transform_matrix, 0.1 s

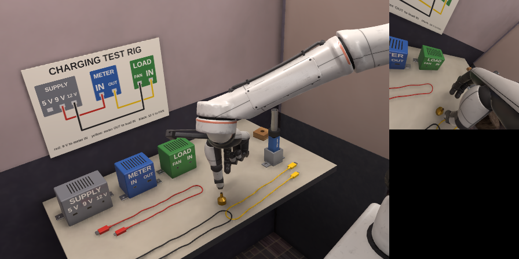R 490 208 96, 0 -2 -100, 59 -81 1, 46, tips 22 32 177, 33 100 178, 8 101 178, -14 57 94, -30 56 84. Camera -73 775 689, 66 -57 -48, -68 -73 -8
matrix: 0.809 0.588 -0.002 0.490 0.588 -0.809 -0.019 0.208 -0.013 0.014 -1.000 0.096; gripper: 0.046; thumb: 0.022 0.032 0.177; index: 0.033 0.100 0.178; middle: 0.008 0.101 0.178; ring: -0.014 0.057 0.094; little: -0.030 0.056 0.084

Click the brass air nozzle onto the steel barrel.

matrix: 0.760 0.650 0.000 0.487 0.650 -0.760 -0.001 0.214 -0.001 0.000 -1.000 0.069; thumb: 0.021 0.032 0.177
